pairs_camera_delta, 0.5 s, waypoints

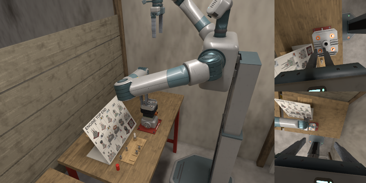R 137 -392 1193, 6 86 50, 40 -48 78, 128. L 52 93 1332, 6 86 51, 91 16 -38, 25. Base. Camera 977, -6 -86 -50

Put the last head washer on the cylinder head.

R: position x=+0 y=+0 z=+0 | L: position x=-3 y=-14 z=-10 rotation rx=+0.0 ry=+0.1 rz=+0.2 grip=-1 | base forward=+0 left=+0 turn_left=+0.0
